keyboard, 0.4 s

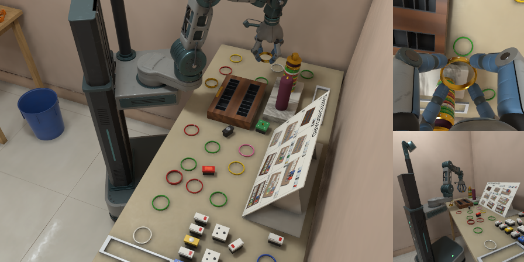R 287 973 1311, 1 100 1, 86 -1 51, 54, tips 0 -36 157, 37 0 157, 0 36 157, -36 0 157. Base. Camera 1134, 0 74 67, 100 0 0

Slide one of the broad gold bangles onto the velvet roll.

> d20 r46 s85 q1 x15
